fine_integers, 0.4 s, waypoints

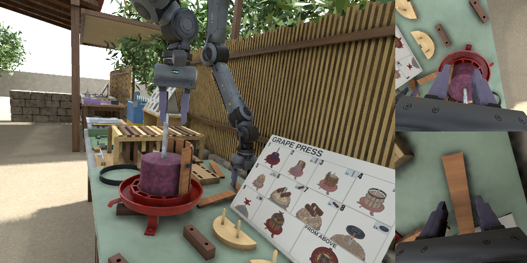R -98 -132 40, 0 0 -100, -100 -1 0, 52. L 205 145 326, 0 0 -100, 98 -18 0, 40. Base. Camera 228 695 396, -15 -97 -18, -99 14 9
-9813,-13185,4033,-22316,22103,42,5203,20512,14534,32602,-24162,-20066,38,3982,0,0,0

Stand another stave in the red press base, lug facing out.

-9886,-13218,1731,-22226,22199,29,5203,20480,14562,32607,-24166,-20071,39,3982,1,4,0
